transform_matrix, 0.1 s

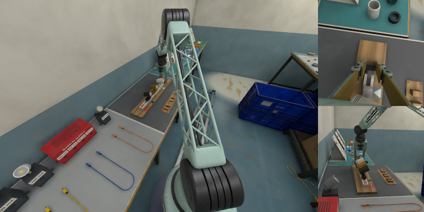R 952 -469 46, 13 -22 -97, -85 -52 0, 35. Base. Head -32 45. Camera 49 167 716, 60 -38 -70, -53 -85 0
matrix: 0.502 -0.855 0.133 0.952 -0.827 -0.519 -0.216 -0.469 0.254 -0.001 -0.967 0.046; gripper: 0.035
base: 0.000 0.000 0.000
head: -0.560 0.782

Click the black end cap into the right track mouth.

matrix: 0.502 -0.855 0.133 0.950 -0.827 -0.519 -0.216 -0.465 0.254 -0.001 -0.967 0.046; gripper: 0.000
head: -0.558 0.782
